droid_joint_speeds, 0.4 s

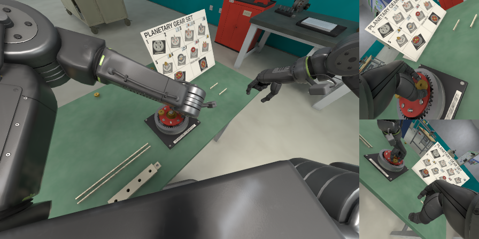R joints 124 106 -102 133 101 -74 -6, 351 -341 182, 1 0 -100, 82 58 1, 25, tips 12 13 105, 12 66 106, 5 36 62, -9 33 55, -18 33 50. L joints 111 -2 -112 113 68 -80 124, 409 -88 81, 0 0 -100, -100 -9 0, 10, tips 12 -23 105, 13 -56 105, 6 -36 60, -9 -34 54, -18 -33 49. Torso joints 648. Base. Head -13 57. Camera 121 -18 485, 53 -12 -84, -22 -98 0

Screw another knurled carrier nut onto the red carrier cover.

[0.00, 0.00, 0.00, 0.00, 0.00, 0.00, 0.00, 0.69, 0.000, 0.000, 0.000, 0.000, 0.000, 0.000, 0.000, 0.000, 0.000, 0.000, 0.000, 0.000, 0.000, 0.000, 0.000, 0.11, 0.38, -0.18, 0.26, -0.43, 0.96, -1.09, 1.00, 0.000, -0.003, -0.001, 0.000, 0.003, -0.002, 0.000, 0.000, -0.008, 0.000, 0.000, -0.004, 0.002, -0.002, -0.005, 0.000, 0.000, 0.000, 0.000, 0.00, 0.00]
